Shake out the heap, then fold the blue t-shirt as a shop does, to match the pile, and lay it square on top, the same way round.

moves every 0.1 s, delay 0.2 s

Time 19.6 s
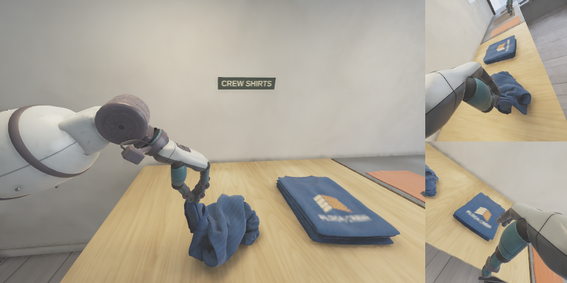C520 R641558308500600500492500600119t521486652i530630654m506630655e664583205 L483563330500600500413500450000t521444649i530433653m506432652e357545285 E495520

R500476500e501480504 L500476500e504488501
R500479500e500482503 L500479500501500500500e503488500
R501480500e500482503 L500480500e503486499
R500479500e500481503 L500478500e503484500
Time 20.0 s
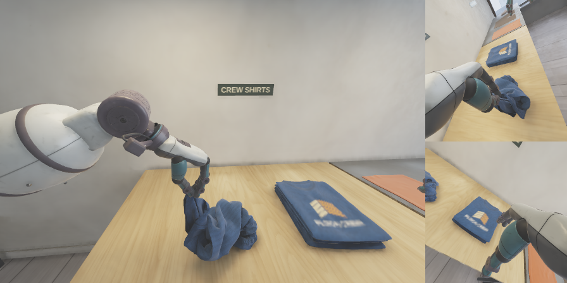C520 R641556310500600500492500600119t521486652i530630654m506630655e664583209 L483561333500600501413500450000t521444649i530433653m506432652e359548288 E495520

R500480500e500482502 L501480500e503485500
R500479500e500481502 L500479500e503484499
R500478500e500480502 L500478500e503483499
R500479500e500481502 L500478500e502482498
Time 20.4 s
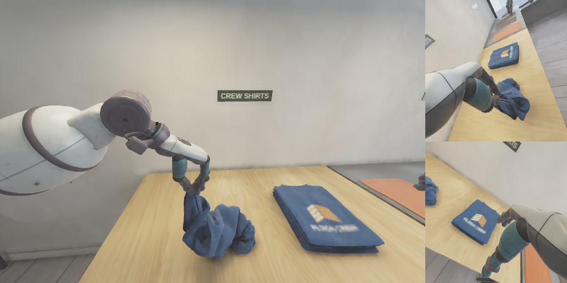C520 R641556313500600500492500600119t521486652i530630654m506630655e664585212 L483561335500600501413500451000t521444649i530433653m506432652e360552290 E495520

R500478499e500481502 L500478500e502483498
R500479499e500481501 L500479500e502483498
R500480500e500481501 L500480499e502482497
R500479500e500481501 L500479499e502482497
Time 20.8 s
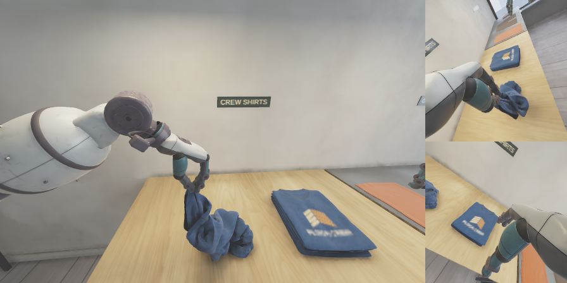C520 R640556315500600500492500600119t521486652i530630654m506630655e664585216 L483561338500600501413501451000t521444649i530433653m506432652e361553292 E495520

R500478500e499481501 L500478500501500500500e503481497
R500478500501500500500e499480500 L500478500e503480496
R500479500e499480499 L500478500e503480495
R500478499e500479499 L500477499e503479495
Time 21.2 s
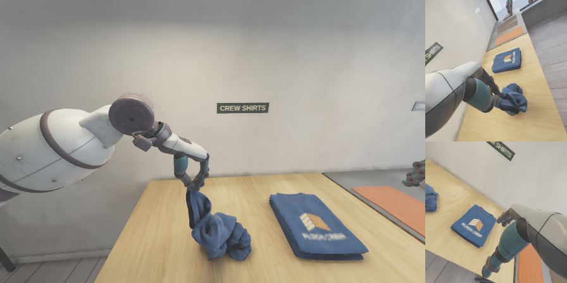C520 R640558319500600501492499600119t521486652i530630654m506630655e663588220 L482562342500600502413501451000t521444649i530433653m506432652e362556294 E495520

R500478499e500479500 L500478499e503479495
R500480499e499481500 L500480499e503481494
R500480500e499480499 L500480500e503480493
R500481500e499480498 L500480500e504480492
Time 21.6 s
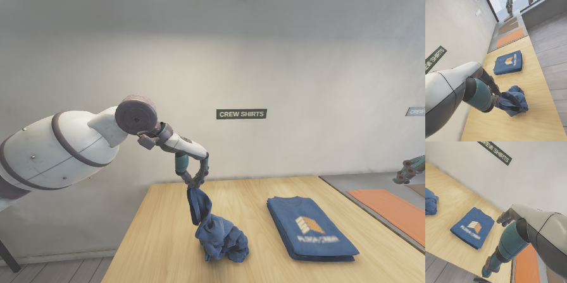C520 R640559325500600501492499600119t521486652i530630654m506630655e662590226 L482564347500600502413501451000t521444649i530433653m506432652e362559297 E495520

R500481500e499480498 L500481500e504481491
R500481500e499479497 L500481500e505482490
R500483500e499480496 L500484500e505483488
R500488500500500500500e499483495 L500490500e505485486
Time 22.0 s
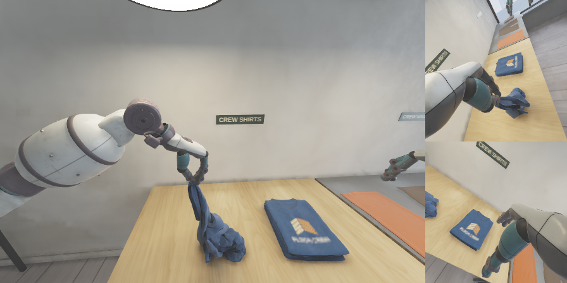C520 R639562333500600501492499600119t521486652i530630654m506630655e662592233 L481567355500600501413501451000t521444649i530433653m506432652e364561302 E495520

R500494501499500500500e499488497 L500496501499500500500e505493490
R500499502e499495500 L500500502e505502496
R500502502499500500500e499501501 L500504502e503507501
R500500501
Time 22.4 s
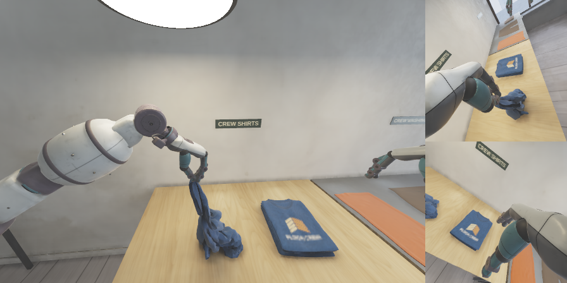C520 R638567341500600499492501600119t521486652i530630654m506630655e661592239 L480572363500600500413500451000t521444649i530433653m506432652e365564305 E495520

hold
L500495499500500500500
hold
E501497
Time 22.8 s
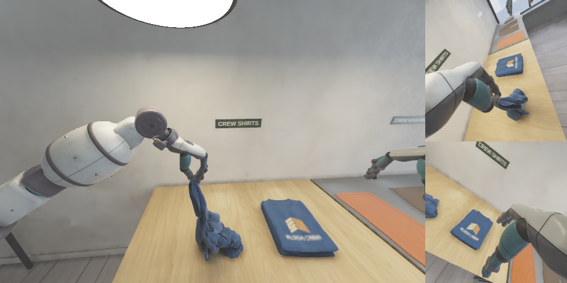C520 R638566340500600499492501600119t521486652i530630654m506630655e661592239 L480572362500600500413500451000t521444649i530433653m506432652e366565305 E495520

E504481
E509453
E515425
E518412
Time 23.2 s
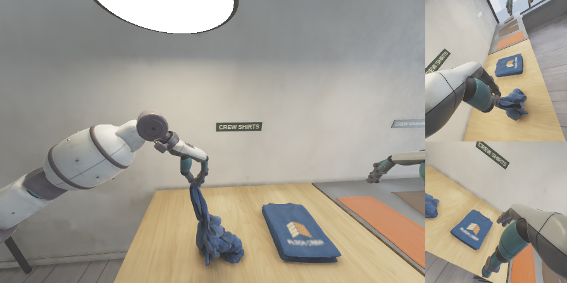C515 R640568337500600499494501600119t521486652i530630654m506630655e661594236 L483573362500600500412500452000t521444649i530433653m506432652e367567306 E496516

E516422
E510450
hold
hold
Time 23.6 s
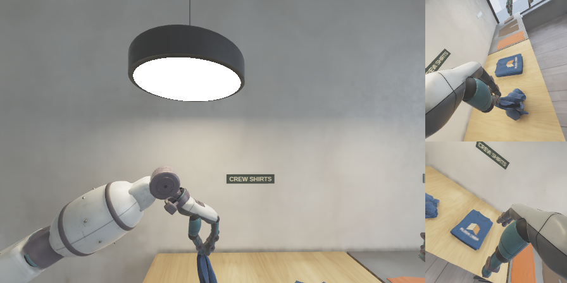C496 R647576327500600499501501600119t521486652i530630654m506630655e661602224 L492581363500600500409500458000t521444649i530433653m506432652e373575315 E500496

hold
hold
hold
hold
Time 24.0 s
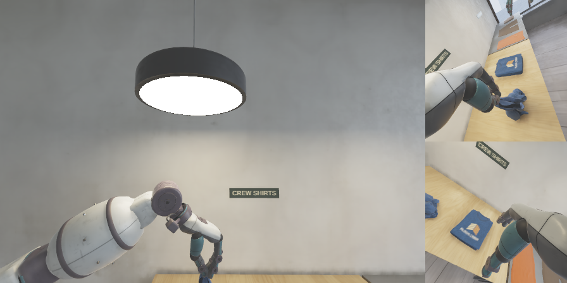C495 R648576326500600499501501600119t521486652i530630654m506630655e661602224 L493581363500600500409500459000t521444649i530433653m506432652e373575316 E500495

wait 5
L499486500503498496500
L498473501506497491500
L497468500507497490500
L497470500507497490500
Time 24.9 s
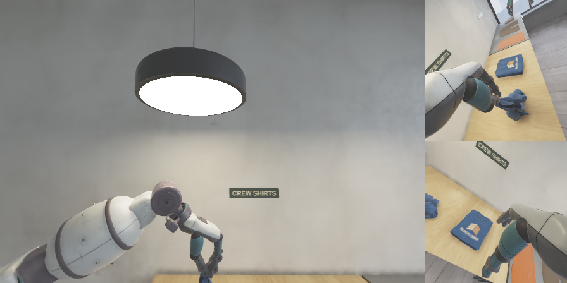C495 R648576326500600499501501600119t521486652i530630654m506630655e661602223 L493577363504600503410505457000t521444649i530433653m506432652e371574314 E500495

L498469501508496489500
L498469502507496489500
L499470501507497490500
L499470501507497490500
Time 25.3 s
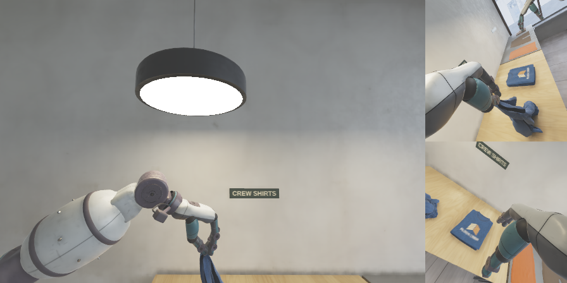C495 R648576326500600499501501600119t521486652i530630654m506630655e661603224 L492562364521596516415526454000t521444649i530433653m506432652e367575310 E500495

L498470501507497490500
L498470501508497490500e492499492
L498470501508496489500
L498469501507496489500
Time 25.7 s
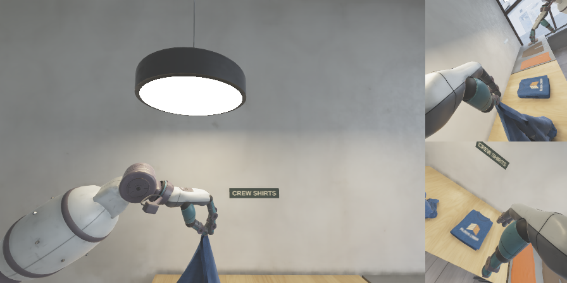C495 R648576326500600499501501600119t521486652i530630654m506630655e661602223 L492550365533591526422541454000t521444649i530433653m506432652e364574308 E500495

L499471501507497490500
L499471502507497490500
L499471501507497489500
L499471501508497489500
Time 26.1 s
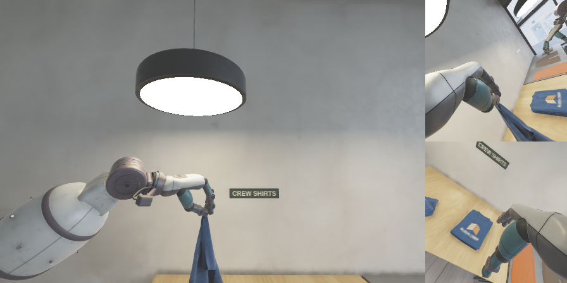C495 R648576327500600499501501600119t521486652i530630654m506630655e661603224 L492535367546580538433560455000t521444649i530433653m506432652e362575306 E500495

L499470501508496490500
L499471501507496490500
L499471501507497489500
L500472502508497489500t503486495
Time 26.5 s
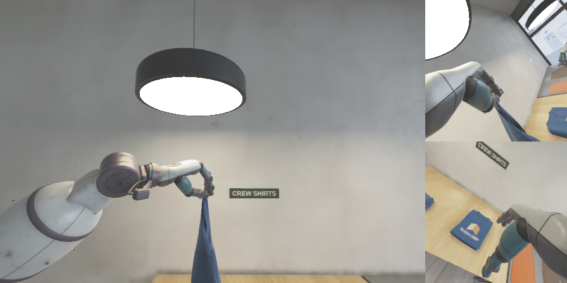C495 R648576327500600499501501600119t521486652i530630654m506630655e661603224 L492521367555567549446574459000t521444649i530433653m506434652e363577306 E500495

L500473502508497490500t501510504i500497501m500496503e506506504
L500483501505498494500t501506504i500501501m500500503
Lt501504503
Li500503501m500504501
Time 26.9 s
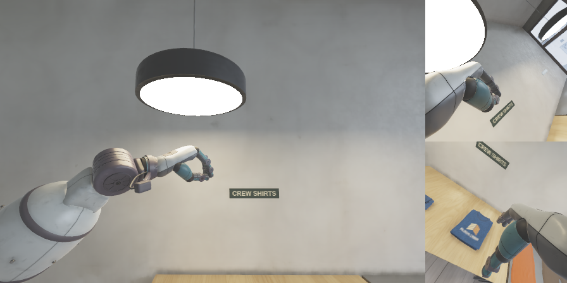C495 R648576326500600499501501600119t521486652i530630654m506630655e661603224 L492510368561554557458584465000t521449652i530432654m506431654e364579307 E500495

L500500500t500497499i500502499m500502499
Lt501486495i499509496m500505497 E500508
Lt503477491i499515493m500507496 E500533
Lt503476490i499516493m501507496 E500565
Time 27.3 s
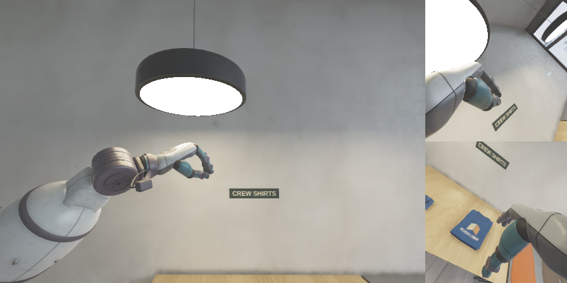C495 R648576326500600499501501600119t521486652i530630654m506630655e661603224 L492510368561554558458584465000t521449653i530434654m506435654e365580308 E500495

Lt503478491i499515494m501506498 E500593
Lt503480491i499515494 E500605
Lm500505498 E500595
Lt503481491i500514494 E500567
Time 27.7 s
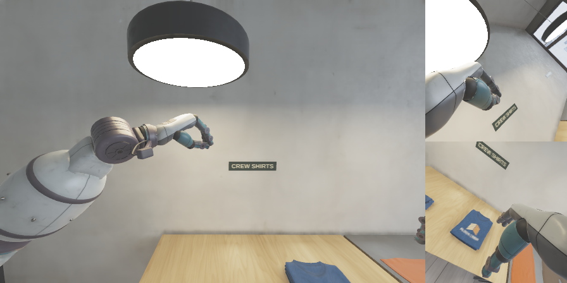C514 R648568327500600499501501600119t521486652i530630654m506630655e661595224 L492502369561554558459584465000t521445652i530434654m506437653e364572308 E500515

Lt503481490
Lt502482490i500513494
Lm500504498
Lt502483491i499511495
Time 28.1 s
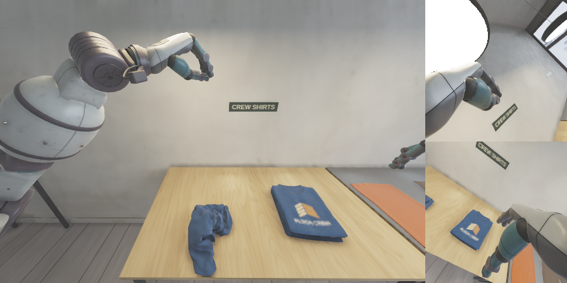C527 R648563329500600499501501600119t521486652i530630654m506630655e661590226 L492497370561554558459584465000t521445651i532435654m506438653e364567309 E500528

hold
Lt501484492i498509496m500503498
Lt501485492i498509496
L500514498497501503500t501489494i498506497m500501499
L501533495494503507500t500501499i499498500m499497501
L501544493492504510500t499515502i500489503m499489503
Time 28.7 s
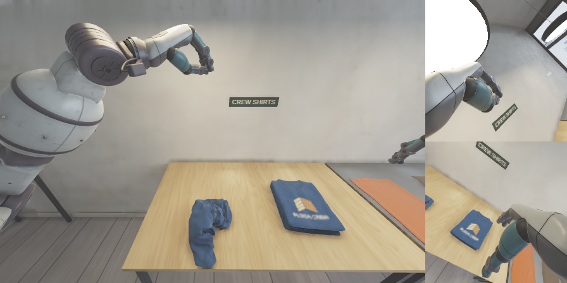C528 R648563329500600499501501600119t521486652i530630654m506630655e661590226 L492497370561555557458584465000t520444649i533436653m505438652e364567308 E500528

L500546492492504511500t498515503i500488503m499490503
L500545493492503511500t499515503i500489502m500490502
L501545494491503511500t500507502i499495500m501496500
L501546494491504510500t501505501i498495500m501494500
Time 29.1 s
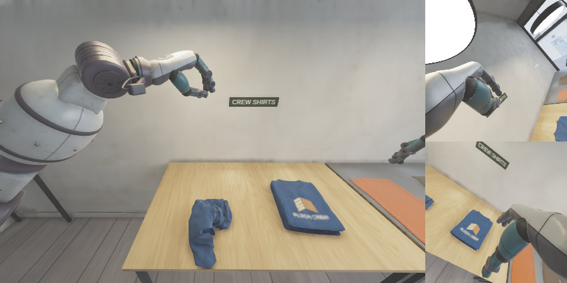C528 R648563329500600499501501600119t521486652i530630654m506630655e661590226 L492517367555569548445572459010t519457651i533426656m504428655e359568304 E500528

L501547494491504510500t501502501i498498500m501497500
L501546494492504511500t501504501i499496500m500495500
L500545495492504511500t501501500i499500499m500498499
L500546495491504511500t501503500i500497499m500496499
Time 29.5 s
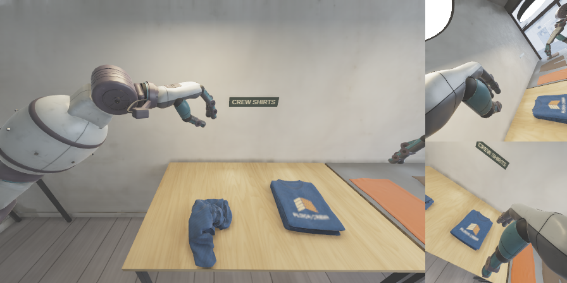C528 R648563329500600499501501600119t521486652i530630654m506630655e661590226 L492541363544583534431555454022t520464653i531420656m505422655e358570301 E500528

L500547495491504511500t501500500i499500500m500499500e501502500
L500546496492503511500t501504500i500496500m501496500e502502501
L500546496492503510500t501502500i500498500m500498500e504505502
L500547496492504509500t501504500i500496499m500495500
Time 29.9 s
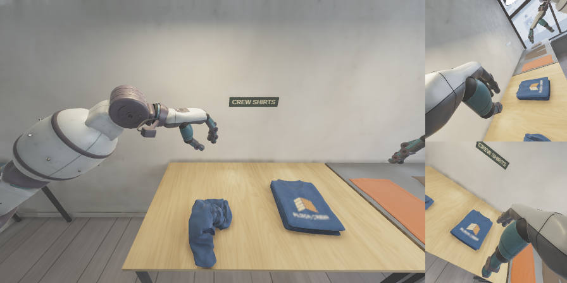C528 R648563329500600499501501600119t521486652i530630654m506630655e661590226 L491562361531593521421537452027t521466653i530418655m505419654e358572301 E500528

L500547496494504508500t500501501i499499500m500499501
L499546496496504507500t500504500i499496500m500496500
L499547496497504507500t500501500i500499500m500499500
L499547496498504506500t500504500i500496500m500496500
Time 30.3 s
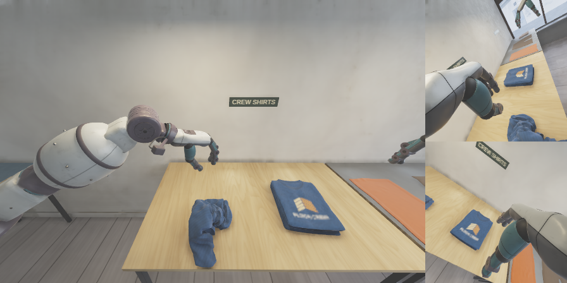C528 R648563329500600499501501600119t521486652i530630654m506630655e661590226 L491580359521597511415524454033t521469653i530415655m505415655e359577300 E500528

L499547496498504505500t500501500i500499500m500499500
L498548496497504505500t500504500i500496500m500496500e501512495
L498547496497504506500t500501500i500499500m500499500
L497548497498504506500t500504500i500497500m500496500
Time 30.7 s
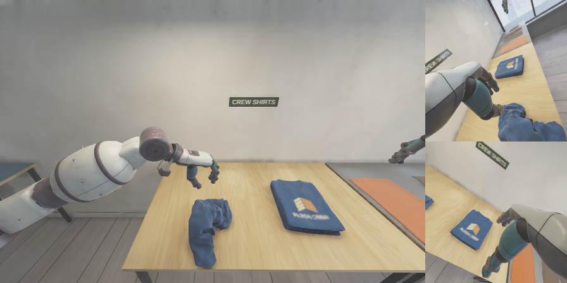C528 R648563329500600499501501600119t521486652i530630654m506630655e661590226 L489604356512599506410513459039t521472653i530412655m505412655e360584298 E500528

L498548497498504506500t500501500i500499500m500499500
L498548496497504506500t500504500i500496500m500496500
L497546497497503505500t500506500i500494500m500494500
L498533498499502504500t501510500i500491500m500491500
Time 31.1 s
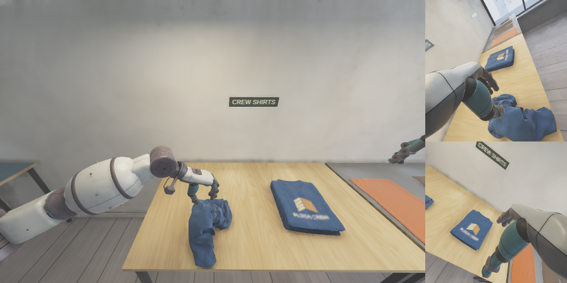C528 R648563329500600499501501600119t521486652i530630654m506630655e661589226 L488623355504600502407505464044t521474653i530410655m505409655e362590297 E500528

L499513499500501502500t501511500i500490500m500490500
Lt500512500i500489500m500489500
L500500500t500509500i500491500m500491500
Lt500506500
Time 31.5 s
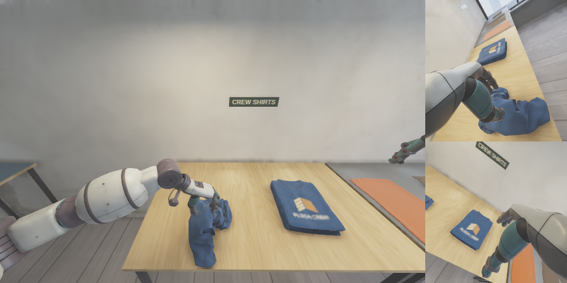C528 R648563329500600499501501600119t521486652i530630654m506630655e661589226 L487634354500600500406500466065t522485653i530399655m505399655e363593296 E500528

hold
hold
L496500497500494500500
L493501495500487500500
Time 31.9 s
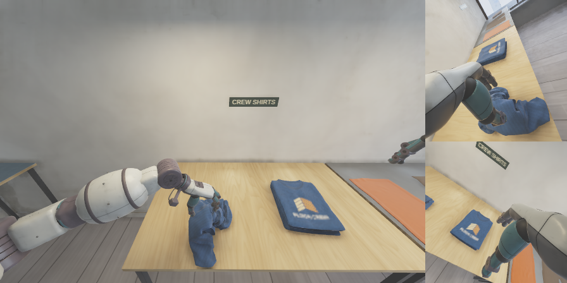C528 R648563329500600499501501600119t521486652i530630654m506630655e661589226 L487634354500600500406500466080t521492653i530392655m505392655e363593296 E500528

L492502493500485499500
L491502494500485500500e490500488
L492504494500485500500e492501490
L493505495501485500500t500499500m500501500e494504490
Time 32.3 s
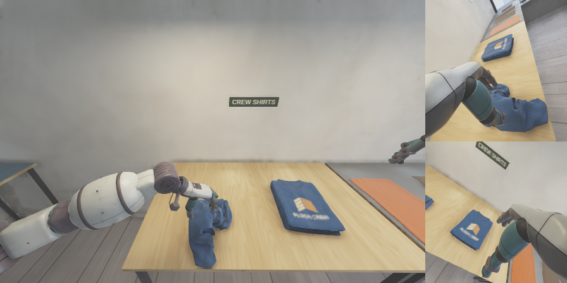C528 R648563329500600499501501600119t521486652i530630654m506630655e661590226 L484635352500600499414500450080t521492653i530392655m505392655e359594291 E500528

L493508495500486500500
L494507496500486500500
L494508495500485500500
L495510495500485500500i500501500
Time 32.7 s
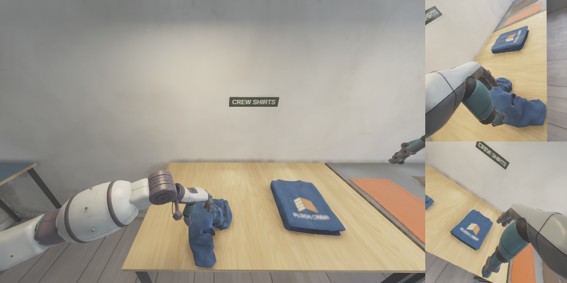C528 R648563328500600499501501600119t521486652i530630654m506630655e661589226 L481638350501600500429500430079t521491653i530392655m505393655e357596286 E500528

L495510496501485501500
L496512497500485501500
L497512497500486500500
L497513497500486501500
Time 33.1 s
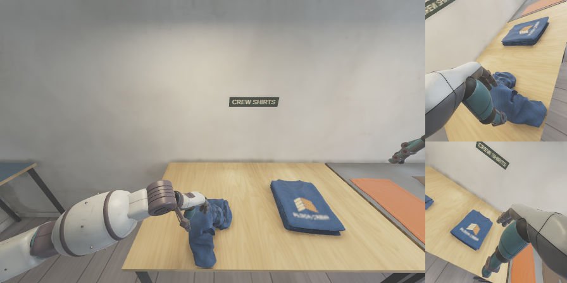C528 R648563329500600499501501600119t521486652i530630654m506630655e661589226 L479641348501600500445500416078t521491653i530393655m505393655e358601283 E500528

L496514497500485501500
L497514497501485501500
L498515497501485501500e509514497
L499516498500485500500t500499500
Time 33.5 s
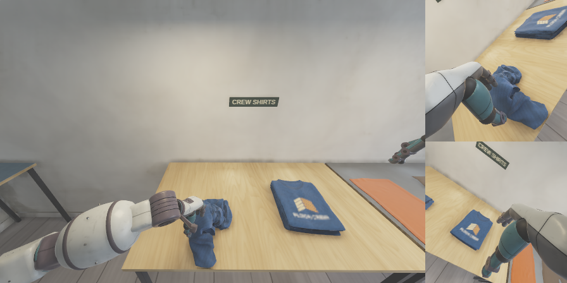C528 R648563328500600499501501600119t521486652i530630654m506630655e661589226 L477647347501600499465500406078t521491653i530393655m505393655e360608280 E500528

L500516499500486500500i500501500m500501500
L500518498500488501500
L500522499500493501500
L500528499
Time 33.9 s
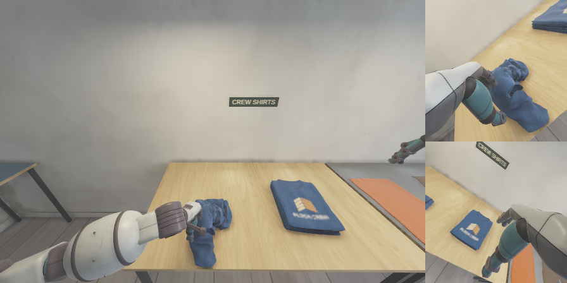C528 R648563329500600499501501600119t521486652i530630654m506630655e661590226 L476655346501600500489500401077t521491653i530394655m505393655e365615279 E500528

L500532499e502508492
L500533500e502507492
L500521500
hold
